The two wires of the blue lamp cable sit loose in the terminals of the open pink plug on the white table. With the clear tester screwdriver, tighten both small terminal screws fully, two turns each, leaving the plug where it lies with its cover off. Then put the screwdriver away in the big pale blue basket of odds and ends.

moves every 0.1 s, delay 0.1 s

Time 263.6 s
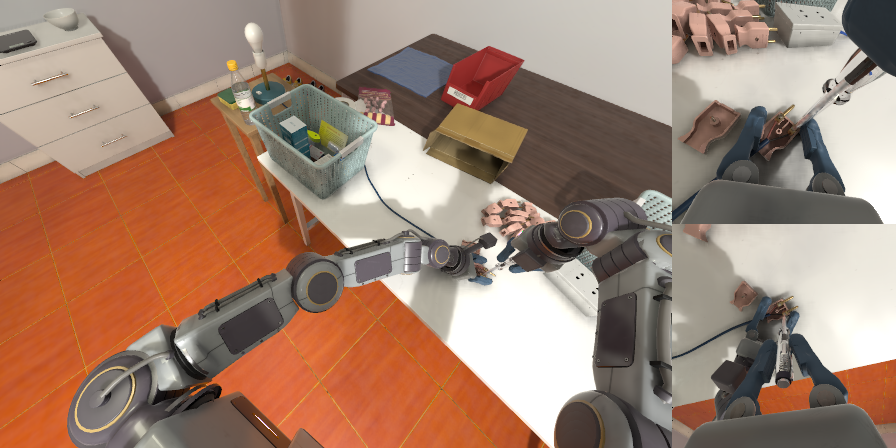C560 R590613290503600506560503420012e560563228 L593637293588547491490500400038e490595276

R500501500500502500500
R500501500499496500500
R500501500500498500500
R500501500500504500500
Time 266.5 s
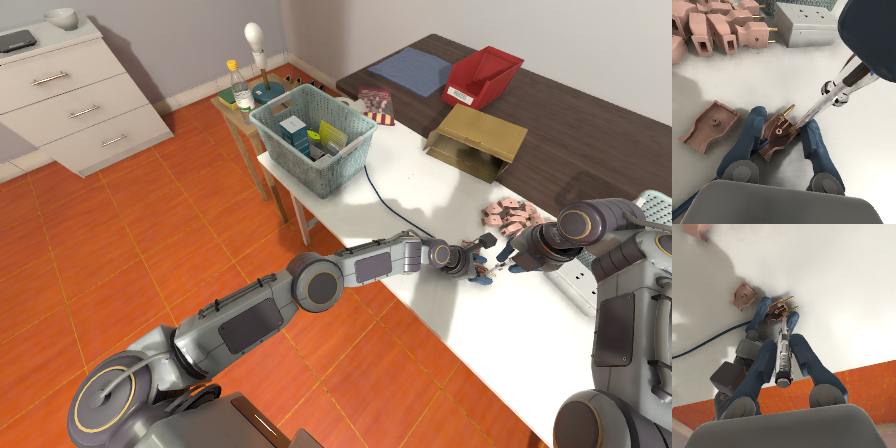C560 R590613290503600505560503420012e560564228 L593637293588547491490500400038e490595276

R501501500501544502500
R501501500502556503500
R501501500502564503500
R501501499502566504500
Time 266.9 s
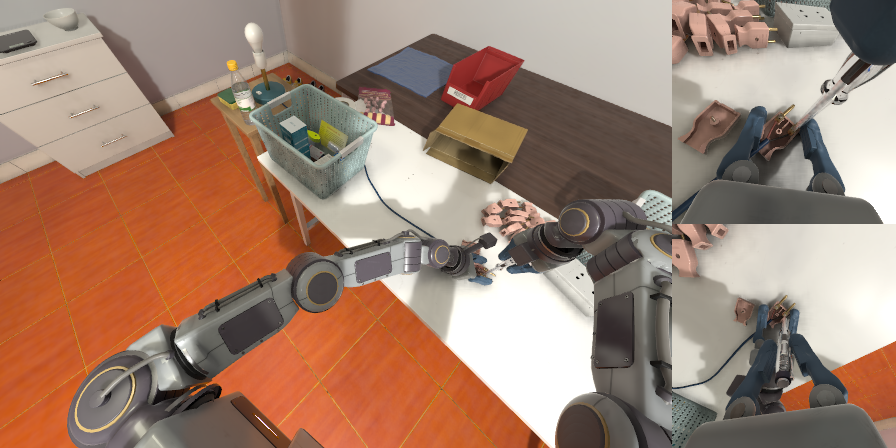C560 R591613290503600506520505402012e559561227 L593637293588547491490500400038e490595276

R501501499502567504500
R500501499502567504500
R500501499502567504500
R500501499502567504500
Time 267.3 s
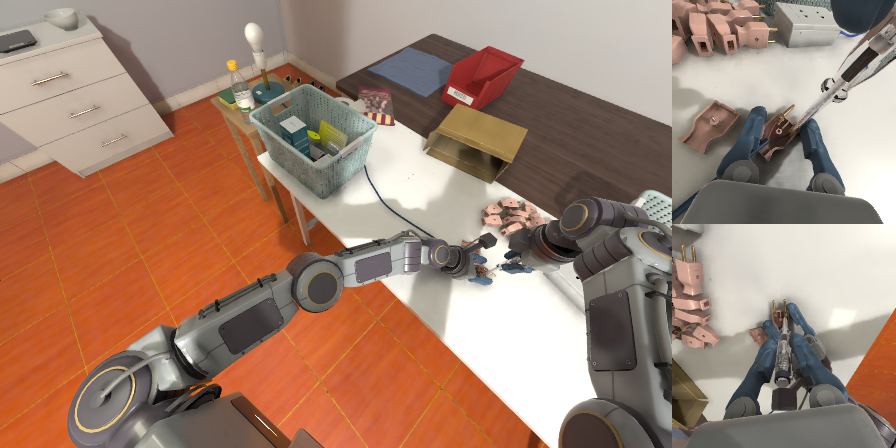C560 R591613289503600506444506418012e557559227 L593637293588547491490500400038e490595276

R500501499502567504500
R499501499502567504500
R499501499502567503500
R499501499502567503500
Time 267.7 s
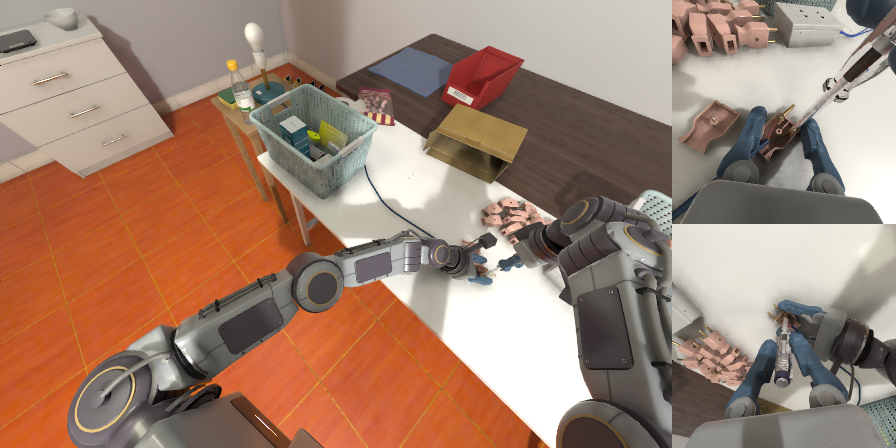C560 R591613289503600505401504484012e556558227 L593637293588547491490500400038e490595276

R499501500502567504500
R499501500502567504500e498513508
R499501500503567504500
R499501500503567503500
